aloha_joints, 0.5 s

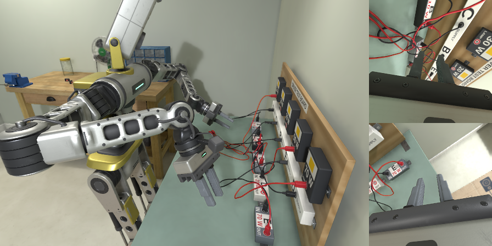R joints 123 77 -117 117 74 -78 62, 452 -380 1083, 44 -17 -88, -36 -93 0, 27. L joints 51 73 -86 133 -14 -48 12, 455 221 979, 89 -21 -40, 43 10 90, 27. Torso joints 464. Base. Camera 491 -785 1474, -22 87 -44, 97 24 -3
[0.890, 1.281, -1.497, 2.315, -0.247, -0.830, 0.214, 0.24, 2.151, 1.349, -2.039, 2.049, 1.299, -1.361, 1.075, 0.24, 0.464, 0.000, 0.000, 0.000]

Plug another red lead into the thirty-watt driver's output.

[0.950, 1.164, -1.462, 2.409, 0.097, -1.343, 0.119, 0.24, 2.151, 1.349, -2.040, 2.049, 1.299, -1.361, 1.074, 0.24, 0.464, 0.000, 0.000, -0.001]
